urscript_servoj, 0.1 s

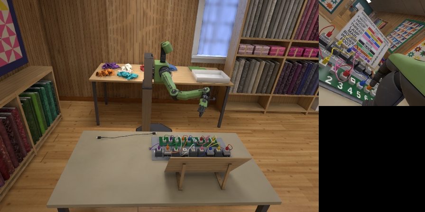R joints 27 71 72 -107 62, 327 -754 1001, -31 -29 -91, -23 -90 37, 18, tips 15 24 124, 15 70 126, 7 44 74, -10 40 66. Torso joints 602. Base. Camera -129 -2095 1801, 7 88 -47, 100 -5 6
servoj([0.4682, 1.2311, 1.2611, -1.8632, 1.0891])
rq_move(207)
set_thumb([0.015, 0.024, 0.124])
set_index([0.015, 0.070, 0.126])
set_middle([0.007, 0.044, 0.074])
set_ring([-0.010, 0.040, 0.066])
set_torso([0.602])
set_base([0.000, 0.000, 0.0000])

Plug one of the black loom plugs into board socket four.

servoj([0.4705, 1.2294, 1.2586, -1.8619, 1.0879])
set_thumb([0.015, 0.024, 0.125])
set_middle([0.006, 0.043, 0.074])
set_base([-0.051, -0.001, 0.0551])
